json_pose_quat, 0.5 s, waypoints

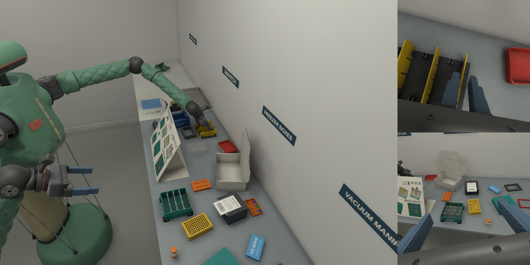R 667 -470 456, 77 47 -43, 57 -81 13, 110. L 1031 404 80, 52 20 -83, 35 -94 0, 16. Base. Camera 1062 -986 1042, -6 81 -59, 100 7 0
{"right": {"position": [0.667, -0.470, 0.456], "rotation": [0.107, -0.795, -0.291, -0.522], "gripper": 0.110}, "left": {"position": [1.031, 0.404, 0.080], "rotation": [0.052, -0.941, -0.172, -0.285], "gripper": 0.016}, "base": [0.000, 0.000, 0.000]}

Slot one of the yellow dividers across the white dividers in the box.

{"right": {"position": [0.666, -0.470, 0.456], "rotation": [0.106, -0.794, -0.291, -0.523]}, "left": {"position": [1.040, 0.409, 0.053], "rotation": [0.052, -0.941, -0.172, -0.287]}}
